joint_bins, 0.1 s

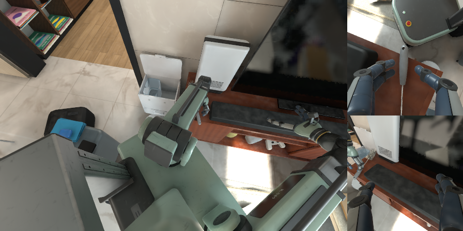R joints 2 85 65 57 -72 -4, 605 18 860, 30 78 -56, 96 -25 16, 126, tips 0 -75 146, 12 74 147, -12 74 147. L joints 29 68 8 8 -83 -56, 360 316 638, -15 -26 -95, -91 42 3, 41, tips 0 29 145, 12 -29 146, -12 -29 146. Torso joints 523. Camera -6 74 1474, 24 35 -91, 83 -55 1

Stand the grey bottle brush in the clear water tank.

128 128 128 128 128 128 255 128 128 128 128 128 128 128 128 128 128 124 128 128 134 127 63 128 128 128 128 128 128 128 128 128 128
